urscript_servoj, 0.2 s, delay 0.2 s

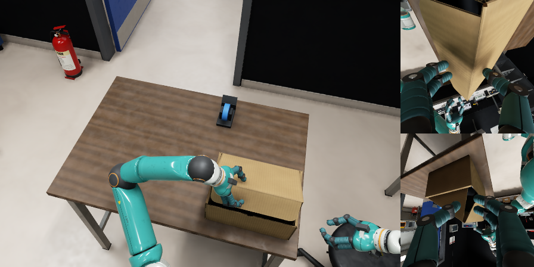R joints 148 121 -65 119 -34 81 69, 368 -251 221, 27 69 -67, -93 38 1, 23, tips 0 -21 146, 12 20 147, -12 19 146. L joints 147 70 -51 112 -64 87 83, 417 37 233, 29 -49 -82, 94 -1 34, 60, tips 0 38 145, 12 -42 147, -12 -36 147. Torso joints 250. Base. Camera -82 41 1184, 58 15 -80, 27 -96 1
servoj([2.5806, 2.1140, -1.1362, 2.0702, -0.5915, 1.4219, 1.1995]) # right
rq_move(208) # right
set_thumb([0.000, -0.021, 0.146]) # right
set_index([0.012, 0.020, 0.147]) # right
set_middle([-0.012, 0.019, 0.146]) # right
servoj([2.5621, 1.2169, -0.8900, 1.9629, -1.1127, 1.5261, 1.4402]) # left
rq_move(135) # left
set_thumb([0.000, 0.038, 0.145]) # left
set_index([0.012, -0.042, 0.147]) # left
set_middle([-0.012, -0.036, 0.147]) # left
set_torso([0.250])
set_base([0.000, 0.000, 0.0000])

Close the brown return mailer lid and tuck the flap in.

servoj([2.5803, 2.1128, -1.1364, 2.0696, -0.5922, 1.4218, 1.1997]) # right
set_index([0.012, 0.019, 0.147]) # right
servoj([2.5394, 1.2462, -0.8847, 2.0535, -1.1734, 1.4776, 1.4609]) # left
rq_move(134) # left
set_middle([-0.012, -0.037, 0.147]) # left
set_base([0.000, 0.000, 0.0001])
